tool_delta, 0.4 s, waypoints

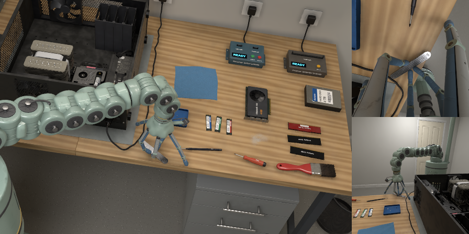R 75 1490 1003, -8 100 -4, -65 -8 -76, 17, tips 0 -16 190, 123 -40 179, 8 11 190, -8 11 190, -123 -40 179. Camera 1504, 8 78 62, 99 -10 0

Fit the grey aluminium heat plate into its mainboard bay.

R499502478500500500485t500526487i483505509m489483492r511482491l517505509
